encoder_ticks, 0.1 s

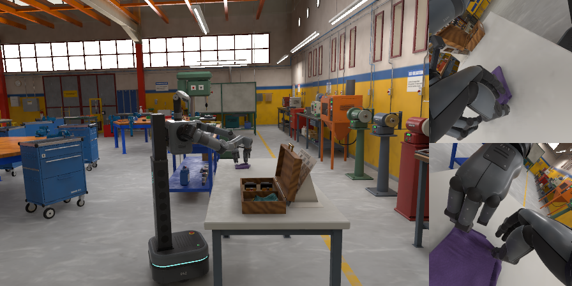R joints 61 5 -41 54 61 -61 -28, 662 118 845, 1 1 -100, 34 94 2, 24, tips 17 27 124, 25 67 125, 6 68 124, -13 40 67. L joints 69 63 -78 89 126 -55 -84, 583 162 845, 16 -6 -98, 26 97 -2, 24, tips 17 -27 124, 25 -67 124, 6 -67 125, -13 -40 67. Torso joints 621. Base. Camera -395 -2453 1429, 28 95 -15, 96 -29 -3
2743,2106,1576,2663,2743,1348,1731,24,17,27,124,25,67,125,6,68,124,-13,40,67,2832,2761,1163,3063,3477,1423,1091,24,17,-27,124,25,-67,124,6,-67,125,-13,-40,67,621,0,0,2048

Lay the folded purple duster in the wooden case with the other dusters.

2742,2118,1581,2699,2738,1328,1752,24,17,27,124,26,67,125,6,67,125,-13,40,67,2836,2792,1174,3087,3484,1408,1094,24,17,-27,124,26,-67,124,6,-68,124,-13,-40,66,621,0,0,2048
